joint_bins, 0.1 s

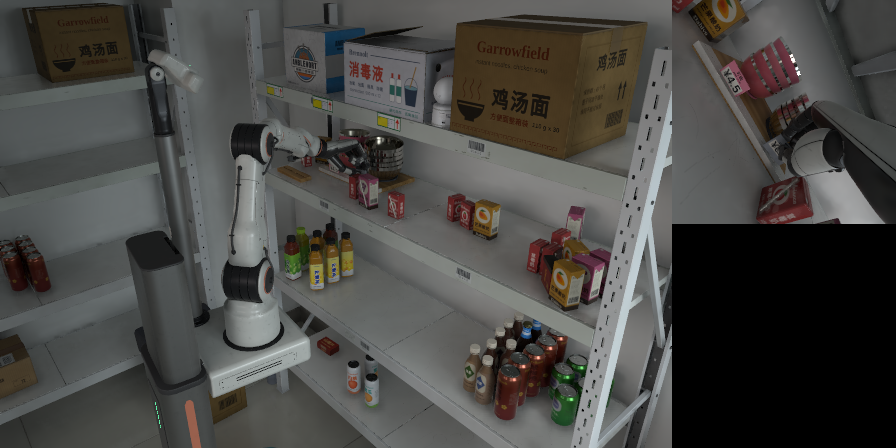R joints -45 13 99 116 -46 -102, 654 369 56, 50 -27 -82, 83 40 38, 0, tips 26 78 168, 31 96 180, 5 93 177, -14 57 94, -31 55 84. Torso joints 590. Camera -386 -1224 768, 46 78 -43, 85 -52 -3

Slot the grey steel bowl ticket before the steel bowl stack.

128 129 127 128 128 128 0 128 128 128 128 128 128 128 128 128 128 128 128 128 128 128 128
